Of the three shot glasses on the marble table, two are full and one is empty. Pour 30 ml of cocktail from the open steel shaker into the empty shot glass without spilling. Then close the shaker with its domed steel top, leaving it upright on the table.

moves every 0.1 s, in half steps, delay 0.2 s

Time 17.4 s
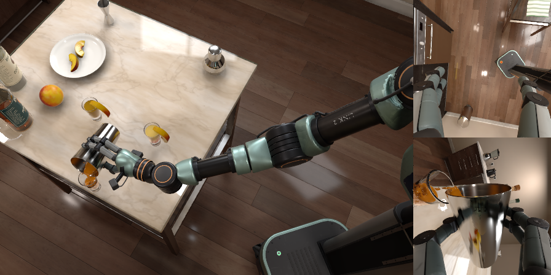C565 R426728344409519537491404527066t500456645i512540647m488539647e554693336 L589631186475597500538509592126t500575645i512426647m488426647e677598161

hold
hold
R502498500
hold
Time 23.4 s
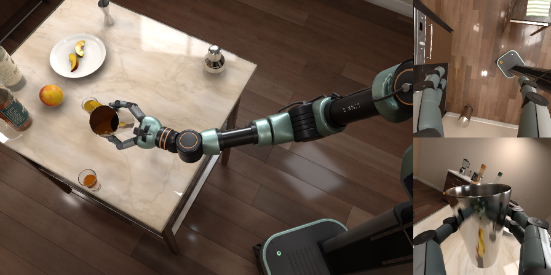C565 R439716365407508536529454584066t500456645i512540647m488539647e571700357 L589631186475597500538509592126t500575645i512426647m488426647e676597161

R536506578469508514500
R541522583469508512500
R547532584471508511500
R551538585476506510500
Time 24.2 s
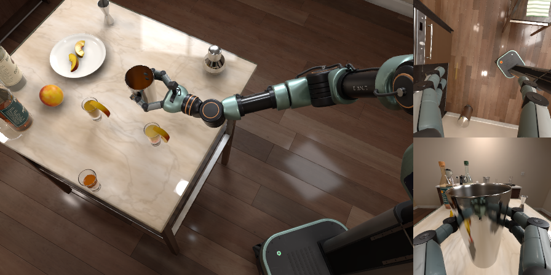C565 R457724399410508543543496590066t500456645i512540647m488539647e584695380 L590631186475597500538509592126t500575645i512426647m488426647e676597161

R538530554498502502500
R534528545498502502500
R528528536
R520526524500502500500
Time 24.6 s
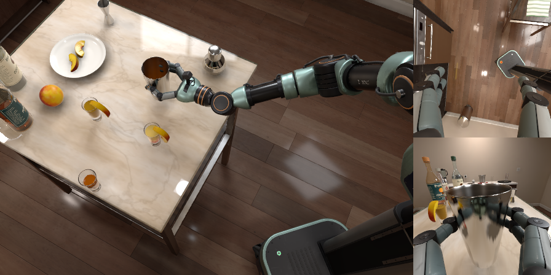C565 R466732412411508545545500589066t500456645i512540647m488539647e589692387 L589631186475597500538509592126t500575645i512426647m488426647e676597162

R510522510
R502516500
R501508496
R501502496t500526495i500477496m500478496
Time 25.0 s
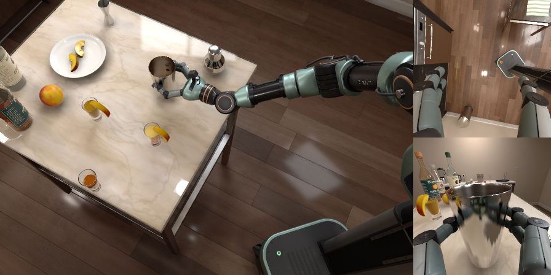C565 R469738416411508546546500589066t500456645i512540647m488539647e590692386 L590631186475597500538509592126t500575645i512426647m488426647e676597162

R502500498t500509499i500492499m500492499
Rt500499500i500501500m500501500
Rt500498500i500502500m500502500
Rt500498500i500503500m500503500
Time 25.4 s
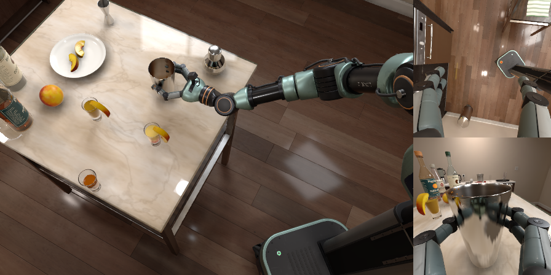C565 R469738415411508546546500589068t500455645i512541647m488539647e589693385 L590631186475597500538509592126t500575645i512426647m488426647e676597162

Rt500497500i500504500m500504500
Rt500489500i500512500m500513500
Rt500488500i500512500m500514500
Rt500493501
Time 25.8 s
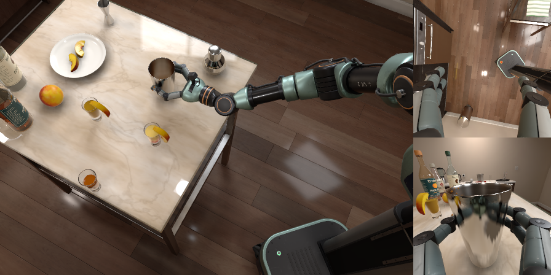C565 R469739416412509546546500589075t500452645i512545647m488543647e589693385 L590631186475597500538509592126t500575645i512426647m488426647e676597162

hold
hold
Ri500501500
hold
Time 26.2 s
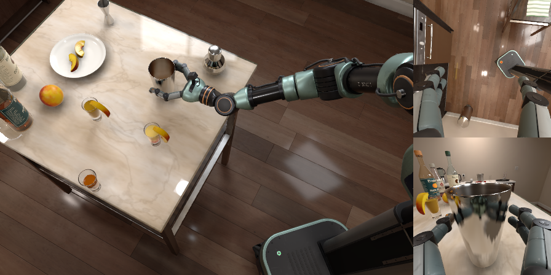C565 R469739416412509546546500589096t500442646i512555647m488556647e589693385 L590631186475597500538509592126t500575645i512426647m488426647e676597162

hold
hold
R524466492502498500500t500492500i500509500m500509500
R546434484506492499500t500489500i500511500m500511500
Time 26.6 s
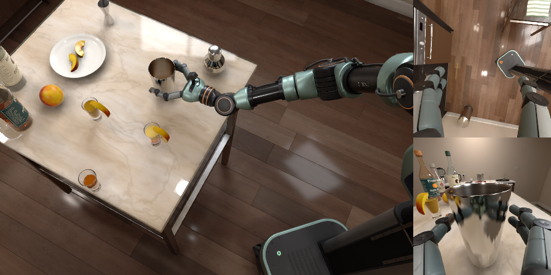C565 R469739416412509546546500589096t500443646i512556647m488556647e589693385 L590631186475597500538509592126t500575645i512426647m488426647e676597162

R545412488513482498500
R523404496519474497500t500504500i500495500m500495500
R484412499522464492500t500518500i500489500m500489500
R449428498523458484500t500516500i500489500m500489500
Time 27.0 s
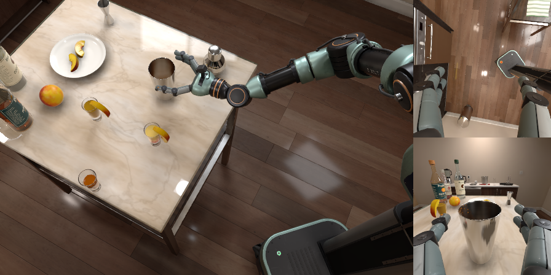C565 R476724413408507538538493592116t500432646i512566647m488566647e597684397 L590631186475597500538509592126t500575645i512426647m488426647e676597161

R432456493521456476500t500508499i500489499m500489499
R431480487518458469500i500496500m500496500
R448496486514466468500t500501500i500495500m500495500
R464500485510472469500t500495500i500497500m500497500
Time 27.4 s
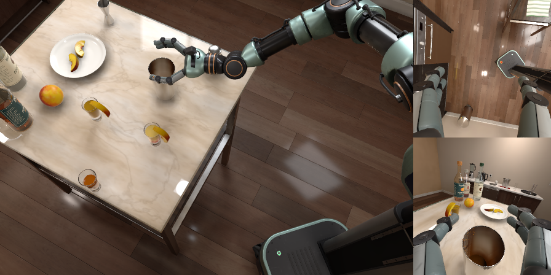C565 R465712412402517510506475597086t500449646i512551646m488552647e590660412 L590631186475597500538510592126t500575645i512426647m488426647e676597161

R478504490510478471500t500498500i500498500m500498500
R487504495509482473500t500502500i500499500
R491504494509484475500t500515500i500490500m500490500
R493504495510484471500t500504500i500499500m500499500
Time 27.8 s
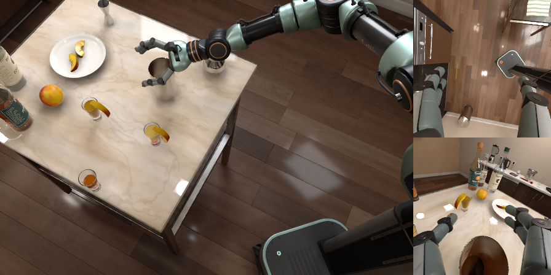C565 R457714409408538494481469593086t500446646i512549647m488549647e583657411 L590631186475597500538510592126t500575645i512426647m488426647e676597162

R498504498513484466500
R506502501518484461500
R516496503519486455500
R527492505521488453500
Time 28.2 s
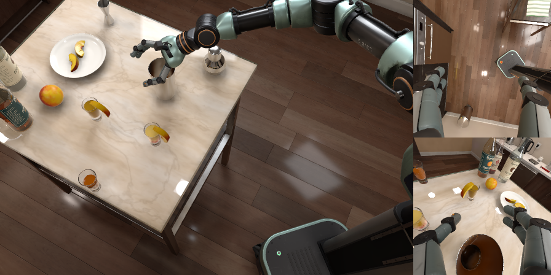C565 R456716408420559487462468587077t500452646i512546647m488547647e579656410 L589631186475597500538510592126t500575645i512426647m488426647e676597162

R541488510523486454500i500501500
R552484516524486452500
R561484530526488450500
R567490543528490450500
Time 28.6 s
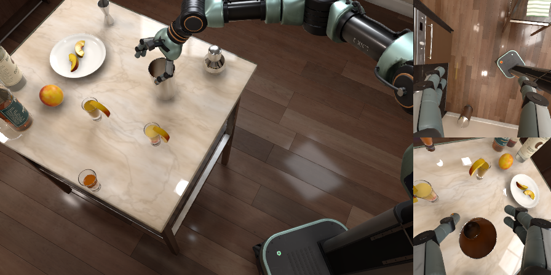C565 R463715410447584492443472577080t500451646i512547647m488548647e573656409 L589631186475597500538510592126t500575645i512426647m488426647e676597162

R573502557530490451500
R576514561531492453500
R577528557529492453500
R574538549527490452500
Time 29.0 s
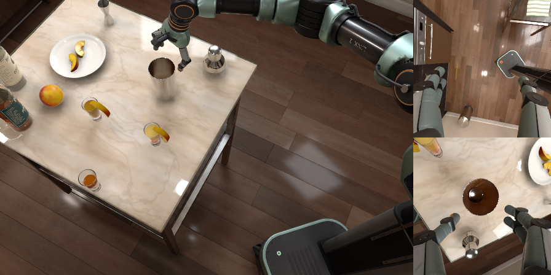C565 R478714420480598508429480567080t500451646i512548647m488548647e569656406 L590631186475597500538510592126t500575645i512426647m488426647e676597162

R570542538525490456500
R563540530522492461500
R551532522518494469500
R540522516515494476500
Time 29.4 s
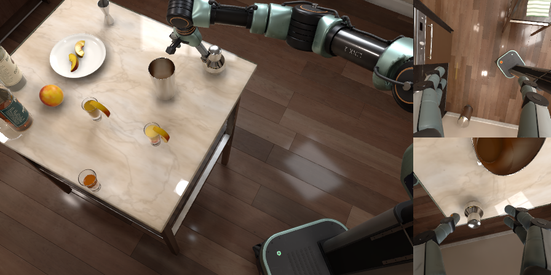C565 R494722431511596526420493560080t500451646i512548647m488548647e565663401 L589631186475597500538510592126t500575645i512426647m488426647e676597162

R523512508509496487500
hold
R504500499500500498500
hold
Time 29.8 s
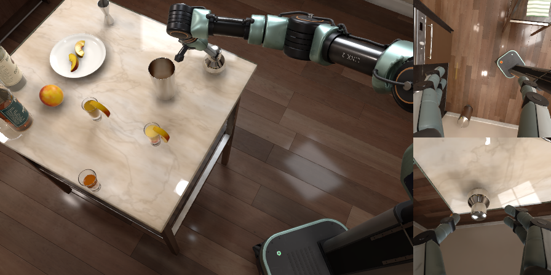C565 R500727434524591535418500557080t500451646i512548647m488548647e564668397 L590631186475597500538510592126t500575645i512426647m488426647e676597162

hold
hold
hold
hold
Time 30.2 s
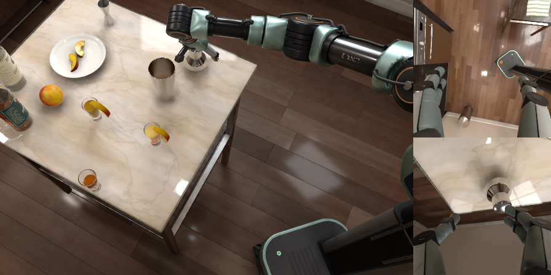C565 R500727434525590535418500557080t500451646i512548647m488548647e564668397 L589631186475597500538510592126t500575645i512426647m488426647e676597162

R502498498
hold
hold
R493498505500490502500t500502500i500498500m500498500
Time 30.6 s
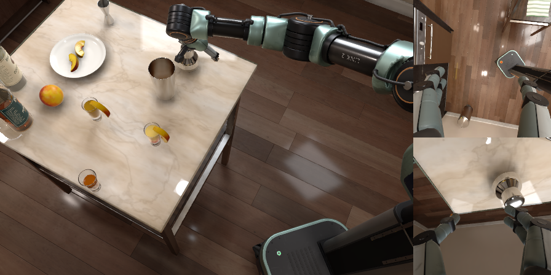C565 R500727434524590535418500557080t500451646i512548647m488548647e564668397 L590631186475597500538510592126t500575645i512426647m488426647e676597162

R484500511500478502500t500510500i500490500m500490500
R479502516500470502500t500504500i500497500m500497500
R476504518500468502500t500514499i500490500m500490500
R474506519500468502500t500502500i500495500m500495500
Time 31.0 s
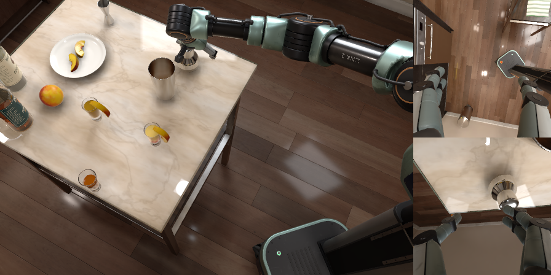C565 R498727436520591537412500548070t500456646i512543647m488543647e564668397 L590631186475597500538510592126t500575645i512426647m488426647e676597162

R474508517500466502500t500504500
R476512518502464502500t500510498i500492499m500492499
R480514521502464502500t500501500i500499500m500499500
R484518521500468502500m500501500
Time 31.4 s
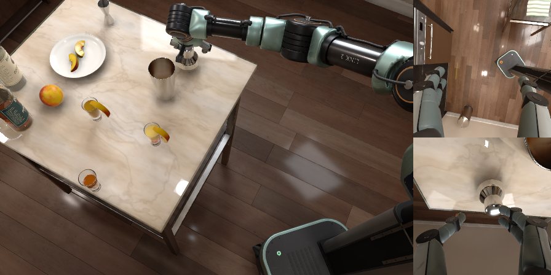C565 R491729440509591540403499524059t500462646i512537647m488537647e563668396 L589631186475597500538510592126t500575645i512426647m488426647e676597162

R488520520500470500500
R493524515502472500500
R498524512502476500500
R500524510500480498500
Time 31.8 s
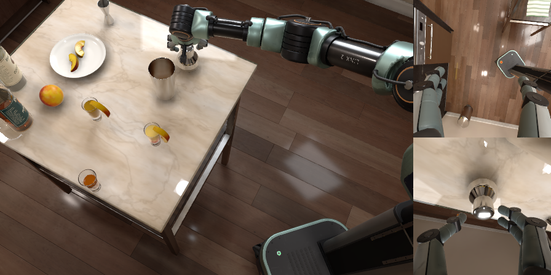C565 R487734444499591541400499500056t500463646i512536647m488536646e563669396 L590631186475597500538510592126t500575645i512426647m488426647e676597161

R500520508500482498500
R503516505500486500500
R504512503502490500500
hold
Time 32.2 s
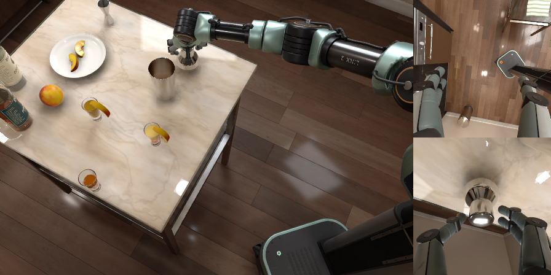C565 R487739446494591541401500485057t500462646i512536647m488537646e563670395 L590631186475597500538510592126t500575645i512426647m488426647e676597162

R502500500
R502498500
Rt500505500i500495500m500495500
hold
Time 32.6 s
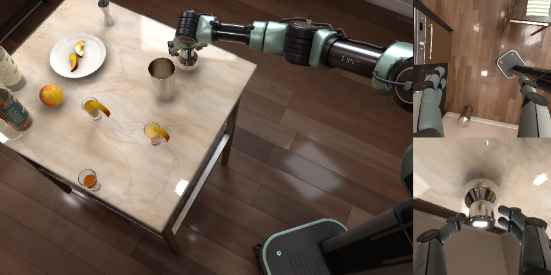C565 R487741447493590542402500482057t500462646i512536647m488537646e564671395 L590631186475597500538510592126t500575645i512426647m488426647e676597162

Rt500505500i500495500m500495500
Rt500505500i500495500m500495500
Rt500505500i500495500m500495500
Rt500505500i500495500m500495500
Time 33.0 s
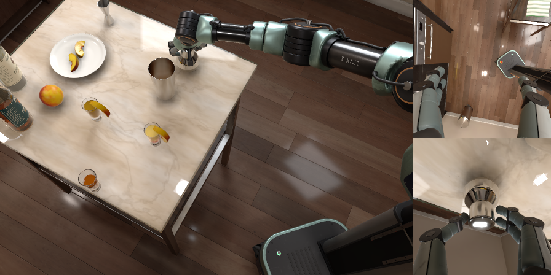C565 R487741447493590542402500482048t500467646i512532647m488533647e564671395 L589631186475597500538509592126t500575645i512426647m488426647e676597162

Rt500502500i500499500m500495500
Rt500500499m500495500
Rt500507498i500494499m500496499
Rt500520493i500485496m500488496
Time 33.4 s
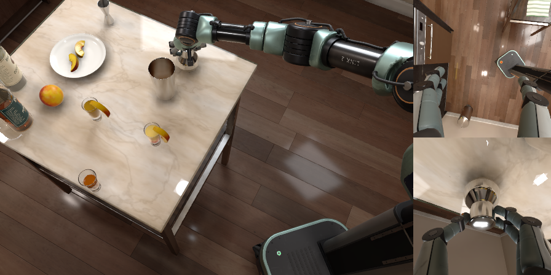C565 R487741447493590542402500482041t500470646i512529647m488528647e564671395 L590631186475597500538510592126t500575645i512426647m488426647e676597162

Rt500531488i500477493m500479493
Rt500528489i500478493m500480493
hold
Rt500528489i500477493m500479493
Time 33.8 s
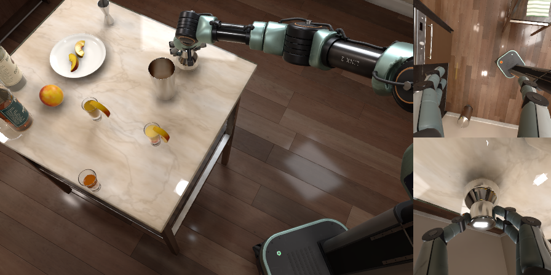C565 R487741447493591542402500482037t500473645i512528647m488526646e564671395 L590631186475597500538510592126t500575645i512426647m488426647e676597162

Ri500477492
Ri500476492m500478492
Rt500529488
R496484497500498500500t500530488i500475492m500477492
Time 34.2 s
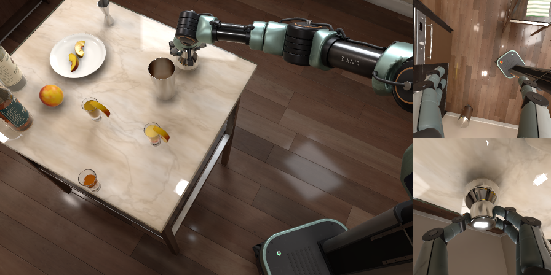C565 R487741447493591542402500482037t500473645i512528646m488526646e564671395 L590631186475597500538510592126t500575645i512426647m488426647e676597162

R487460491502496500500t500531487i500475491
R478436486502494500500m500476492
R475422483504494501500
R473410483504494503500
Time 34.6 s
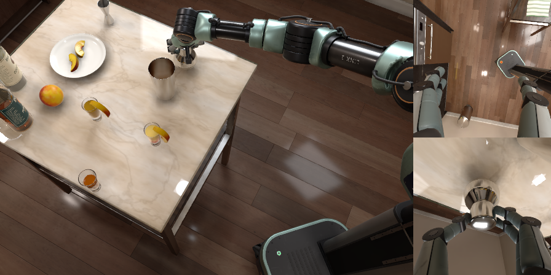C565 R484736446492590542402500480037t500473645i512528646m488526646e564670396 L589631186475597500538510592126t500575645i512426647m488426647e676597162

R474408479504492503500
R475406473506490501500
R476408467508490502500
R478418457507490503500
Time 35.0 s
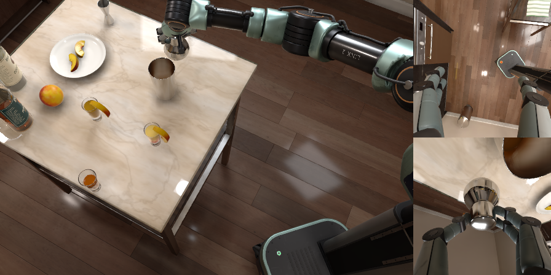C565 R478717442488589544403500475037t500473645i512528646m488526646e563665399 L589631186475597500538510592126t500575645i512426647m488426647e676597162

R479432437507488503500
R484452424508488502500
R488470416506486501500
R491486419506488501500
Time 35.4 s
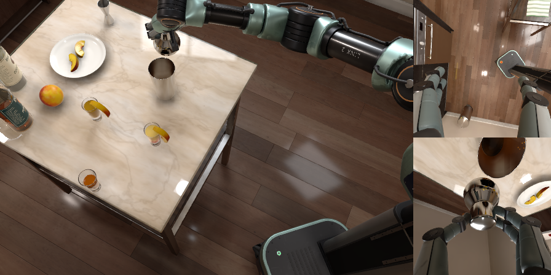C565 R472701431483586548406500467037t500473645i512528646m488526646e562662399 L590631186475597500538510592126t500575645i512426647m488426647e676597162

R497498430506490501500
R500508447506492503500
R503518472
R504518491500498500500
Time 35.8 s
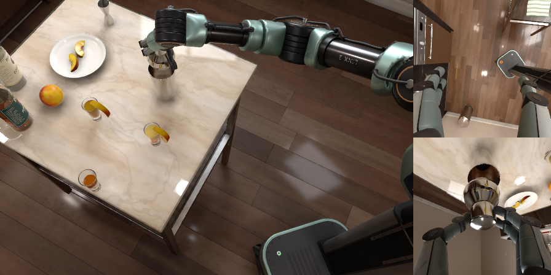C565 R470699414477583551409500459037t500473645i512528646m488526646e560668394 L589631186475597500538510592126t500575645i512426647m488426647e677597162

hold
R502502500
hold
R502496498
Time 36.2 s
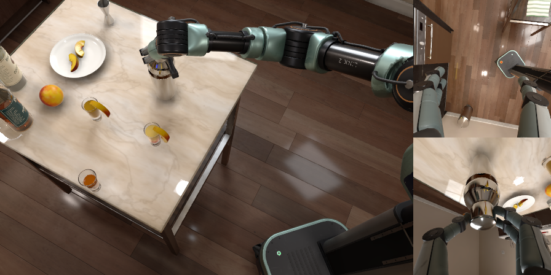C565 R470702412477583551410501457037t500473645i512528646m488526646e561671393 L590631186475597500538510592126t500575645i512426647m488426647e677597161

hold
hold
hold
hold
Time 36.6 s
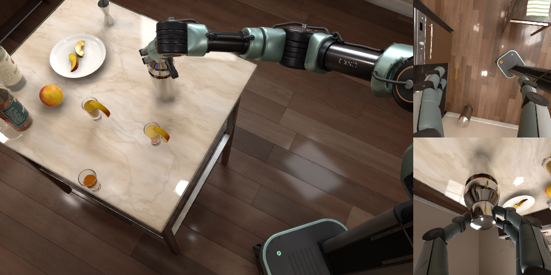C565 R470702412477583551410501457037t500473645i512528646m488526646e561671393 L589631186475597500538509592126t500575645i512426647m488426647e676597161

hold
hold
R504498503
R503502505
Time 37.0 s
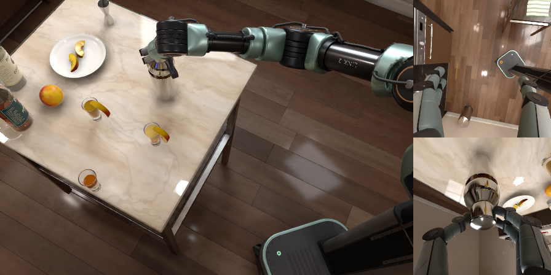C565 R470702412477583551410501457037t500473645i512528646m488526646e561671393 L590631186475597500538510592126t500575645i512426647m488426647e676597161

R501506504
R502508502
R504506501
R505506497
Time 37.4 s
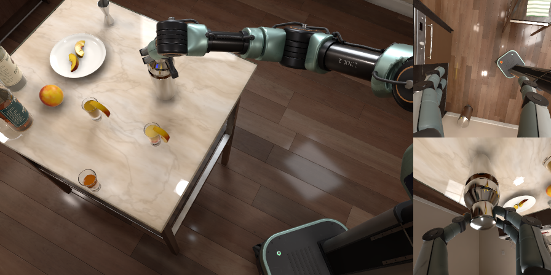C565 R470704413477583551410501457037t500473645i512528646m488526646e561671393 L590631186475597500538510592126t500575645i512426647m488426647e676597161

R505504493
R508502491
R507502495496500499500
R502502500494500497500
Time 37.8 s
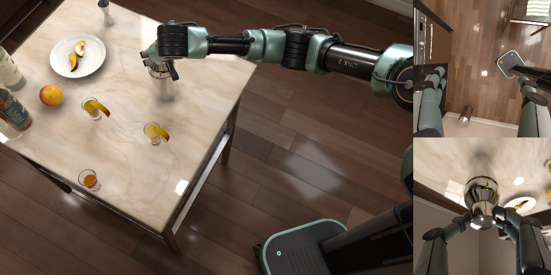C565 R470705412477583551410501457037t500473645i512528646m488526646e561672392 L589631186475597500538509592126t500575645i512426647m488426647e676597161

R499500504493500497500
R499502506491500496500
R498502508489500496500
R498500510489500496500
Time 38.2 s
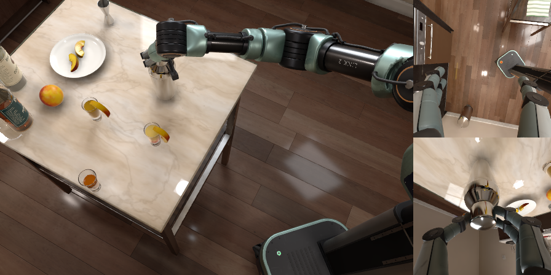C565 R470706412478586547410500457037t500473645i512528646m488526646e561672392 L590631186475597500538510592126t500575645i512426647m488426647e676597161

R500500512489500494500
R500502508491500496500
R501504504
hold
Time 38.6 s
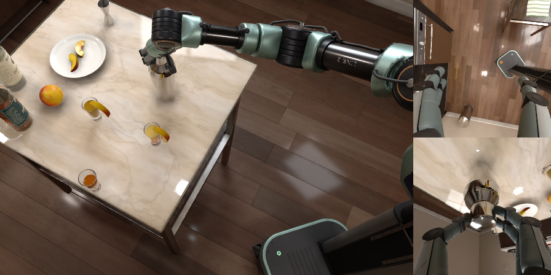C565 R469708414482590539410501457037t500473645i512528646m488526646e559669392 L589631186475597500538510592126t500575645i512426647m488426647e676597161

R502500498
hold
hold
R502500500
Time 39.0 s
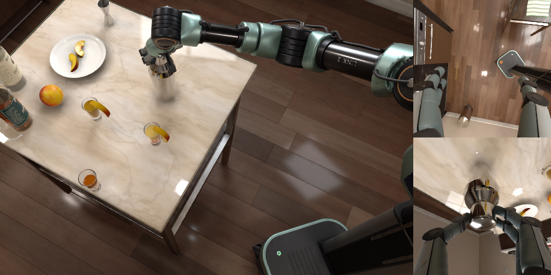C565 R469708415482591538410500457037t500473645i512528646m488526646e558669392 L590631186475597500538510592126t500575645i512426647m488426647e676597161

Rt500517495i500485496m500486496
R502498500t500502500i500498500m500499500
R502496500t500499500i500501500m500501500
Rt500498500i500503500m500503500
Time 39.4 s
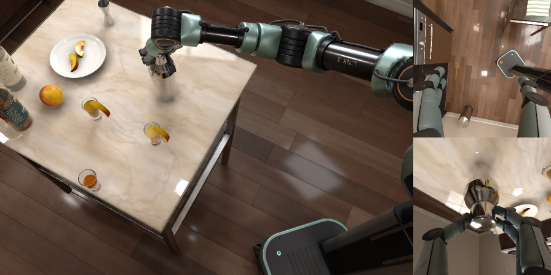C565 R469708415482590538410500457037t500472645i512528646m488526646e558669392 L590631186475597500538509592126t500575645i512426647m488426647e676597161

Rt500497500i500503500m500503500
Rt500494500i500507500m500508500
R504494501t500484500i500514500m500515500
R504486501t500478500i500521500m500522500
